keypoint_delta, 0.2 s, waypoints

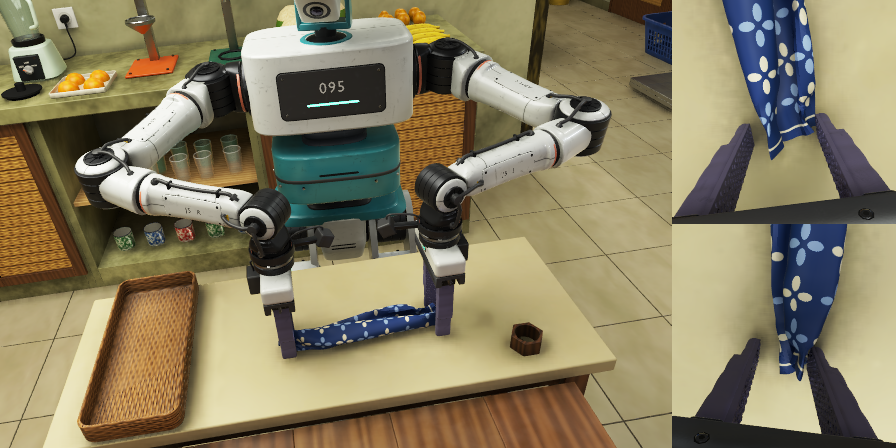R -138 682 673, 0 100 0, 13 0 -99, 47. L 125 680 711, 0 100 0, -14 0 99, 61. Base. Camera 694, -4 55 83, 100 8 0

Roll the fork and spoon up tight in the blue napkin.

R501500494502500483498500516 L500500494505500469497500530 B500500500
